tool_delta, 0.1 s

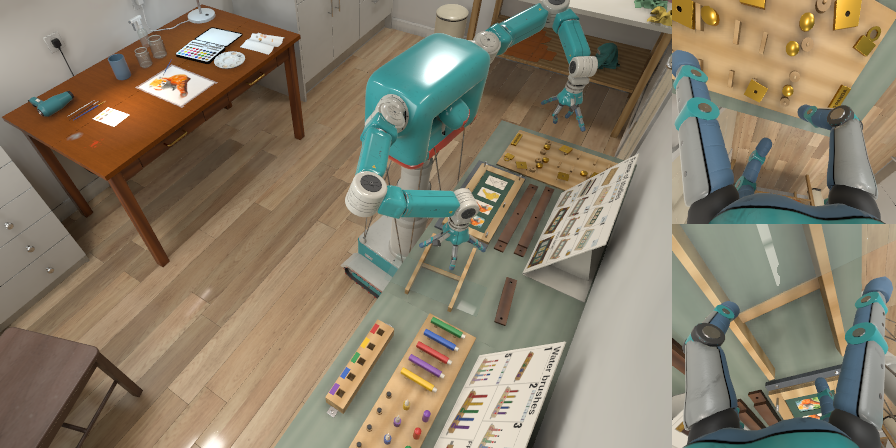R 317 1164 858, -1 100 1, 12 -1 99, 120, tips 0 -66 123, 94 0 111, 0 67 123, -96 0 109. L 805 1086 1400, 0 100 0, -87 0 -49, 45, tips 0 29 123, 96 0 109, 0 -29 123, -96 0 108. Base. Camera 1246, -3 77 64, 100 4 0

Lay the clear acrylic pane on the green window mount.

R523453499501500521499t500500500i504500496m500500500r500500500 L500500500500500500501t500500500i501500499m500501500r500500500 B500500500
